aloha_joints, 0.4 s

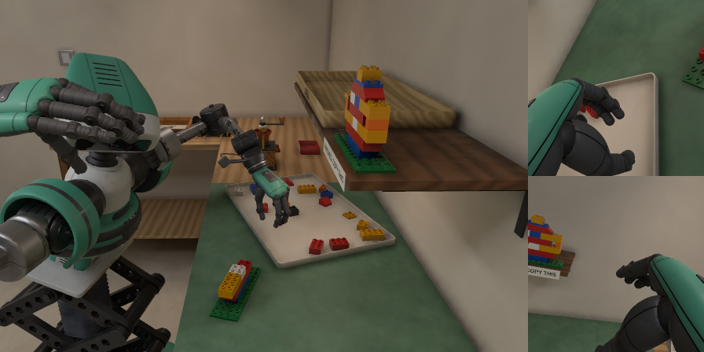R joints 12 92 75 91 105 -82 23, 404 -441 464, 58 42 -70, 80 -12 59, 96, tips 15 -12 123, 21 106 124, 4 106 125, -13 107 122, -28 104 102. L joints 131 56 -100 120 85 -61 39, 517 99 83, 0 -1 -100, -87 49 0, 40, tips 15 -20 124, 23 -74 125, 6 -74 125, -10 -41 66, -22 -39 59. Torso joints 132. Base. Camera 684 -865 621, -17 91 -39, 98 19 1
[2.283, 0.973, -1.750, 2.100, 1.476, -1.073, 0.689, 0.41, 0.015, -0.020, 0.124, 0.023, -0.074, 0.125, 0.006, -0.074, 0.125, -0.010, -0.041, 0.066, -0.022, -0.039, 0.059, 0.211, 1.610, 1.302, 1.591, 1.838, -1.436, 0.394, 1.00, 0.015, -0.012, 0.123, 0.021, 0.106, 0.124, 0.004, 0.106, 0.125, -0.013, 0.107, 0.122, -0.028, 0.104, 0.102, 0.132, 0.000, 0.000, 0.000]

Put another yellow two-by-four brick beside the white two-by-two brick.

[2.189, 1.240, -1.710, 1.910, 1.800, -1.070, -0.105, 0.41, 0.015, -0.020, 0.124, 0.023, -0.074, 0.125, 0.006, -0.074, 0.125, -0.010, -0.041, 0.066, -0.021, -0.039, 0.059, 0.210, 1.607, 1.301, 1.594, 1.837, -1.435, 0.393, 1.00, 0.015, -0.012, 0.123, 0.021, 0.106, 0.124, 0.004, 0.106, 0.125, -0.013, 0.107, 0.122, -0.028, 0.104, 0.102, 0.132, 0.000, 0.000, 0.000]
